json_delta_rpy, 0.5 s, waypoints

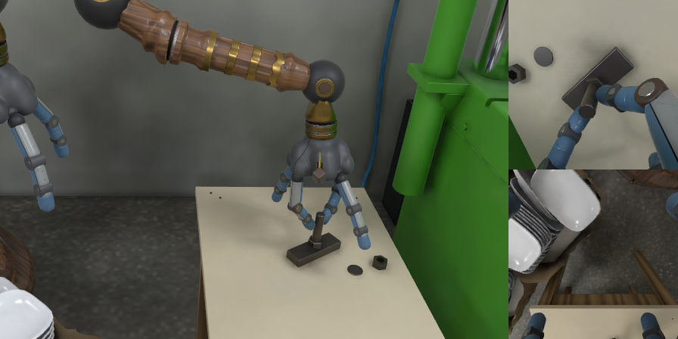R 496 16 255, 0 0 -100, 0 100 0, 195, tips 0 -110 179, 109 0 179, 0 109 179, -109 0 179. L 811 489 83, 16 -4 -99, -26 -97 0, 16, tips 0 19 178, 125 0 173, 0 -17 178, -125 0 173. Camera 1244 -398 759, -48 71 -51, 79 60 9

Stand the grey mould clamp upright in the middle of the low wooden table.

{"right": {"position": {"x": 0.1, "y": 0.4, "z": 0.2}}, "left": {"position": {"x": 4.1, "y": -2.1, "z": -2.0}, "rotation": {"roll": 0.0, "pitch": -0.3, "yaw": 0.0}, "grip": 0.16, "thumb": {"thumb_x": 0.0, "thumb_y": 6.3, "thumb_z": 1.0}, "index": {"index_x": 20.5, "index_y": 0.0, "index_z": -15.1}, "middle": {"middle_x": 0.3, "middle_y": -7.5, "middle_z": 1.0}, "ring": {"ring_x": -20.4, "ring_y": 0.0, "ring_z": -15.1}}}
